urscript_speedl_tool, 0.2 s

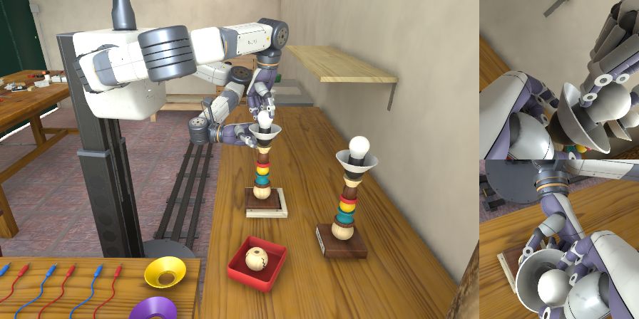R 75 286 850, 27 87 -42, -46 50 73, 32, tips 15 14 125, 15 79 125, 6 44 74, -10 40 66, -21 39 60. L 73 355 854, 60 0 -80, -80 0 -60, 40, tips 15 -9 124, 15 -85 125, 7 -43 74, -10 -40 66, -21 -39 59. Base. Camera 588, 0 45 89, 100 -1 0

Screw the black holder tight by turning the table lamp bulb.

speedl(in_tool([0.002, 0.001, 0.004, -0.01, -1.12, -1.93]), a=5) # right
rq_move(169) # right
set_thumb([0.000, 0.000, 0.000]) # right
set_index([0.000, 0.000, 0.000]) # right
set_middle([0.000, 0.000, 0.000]) # right
set_ring([0.000, 0.000, 0.000]) # right
set_little([0.000, 0.000, 0.000]) # right
speedl(in_tool([0.000, 0.000, 0.000, 0.00, 0.00, 0.00]), a=5) # left
rq_move(150) # left
set_thumb([0.000, 0.000, 0.000]) # left
set_index([0.000, 0.000, 0.000]) # left
set_middle([0.000, 0.000, 0.000]) # left
set_ring([0.000, 0.000, 0.000]) # left
set_little([0.000, 0.000, 0.000]) # left
set_base([0.000, 0.000, 0.00])
